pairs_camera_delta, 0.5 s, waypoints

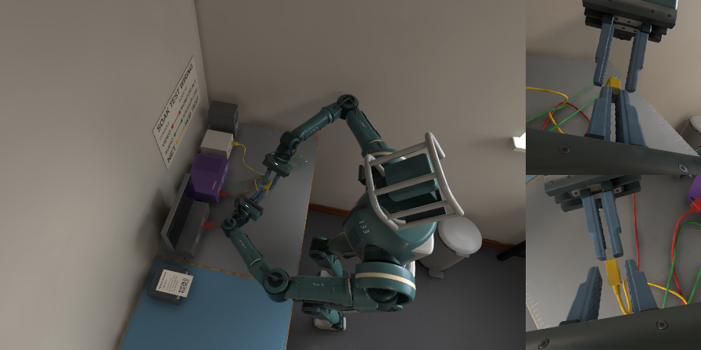R 21 41 1338, -41 84 36, -80 -52 30, 28. L -1 69 1330, 58 -63 51, 81 51 -29, 7. Base. Camera 1271, 4 -55 -84

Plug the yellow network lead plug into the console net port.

R: position x=+13 y=-16 z=+7 rotation rx=-0.4 ry=-0.3 rz=-0.6 | L: position x=-1 y=+0 z=+0 rotation rx=-7.0 ry=+7.3 rz=-6.0 grip=-7 | base forward=+0 left=+0 turn_left=+0.0
